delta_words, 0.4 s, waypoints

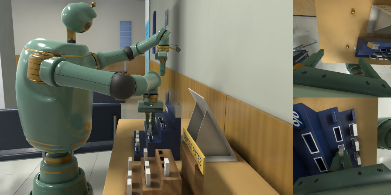R 17 334 1145, -1 100 0, -100 -1 -5, 11. L 93 119 1504, 0 100 0, -13 0 -99, 110. Base. Camera 441, 0 17 99, 100 -1 0

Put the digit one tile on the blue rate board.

R down 1 tipaway 0 open 18 L up 1 B500500500
